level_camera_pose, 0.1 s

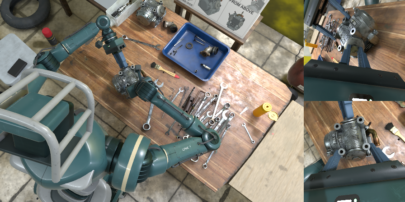R -64 1000 414, -29 82 50, 87 1 49, 83. L -120 1008 513, 41 55 -73, -64 75 20, 21. Base. Camera 1098, 1 95 31, 100 -2 0
R484750354471582550587501549083 L470752378541555427436575520021 B500500500

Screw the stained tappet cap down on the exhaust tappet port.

R484750354471582550587501549070 L470752378541555427477584550010
